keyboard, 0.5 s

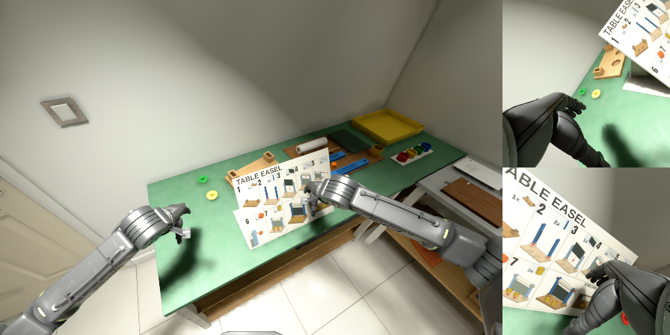R 202 543 376, 0 100 -1, -1 1 100, 81, tips 13 -8 104, 18 86 105, 3 87 105, -10 87 102, -24 86 87. L -213 547 290, 0 100 0, 0 0 -100, 81, tips 13 10 103, 18 -89 104, 3 -90 105, -11 -90 102, -24 -88 86. Base. Head 0 45. Camera 753, 0 71 71, 100 0 0

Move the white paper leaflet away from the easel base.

R> a39 r75 w71 k10 q10 l2 x40 thumb 0 17 0 index 0 -14 0 middle 0 -13 0 ring 0 -15 0 little 1 -12 3
